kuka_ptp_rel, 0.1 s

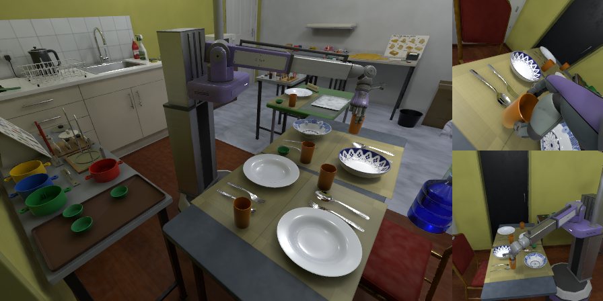R joints -24 82 272 -34 -97 113, 747 189 123, -1 -1 -100, 2 -100 1, 50, tips 15 13 122, 24 77 123, 7 78 123, -8 29 64, -17 31 56. Torso joints 693. Base. Camera 647 -1054 609, -41 74 -53, 89 46 -3

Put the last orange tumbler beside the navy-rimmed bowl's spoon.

PTP_REL {A1 -0.22, A2 -0.74, A3 7.8, A4 0.08, A5 0.65, A6 0.50}
GRIP(34.7)
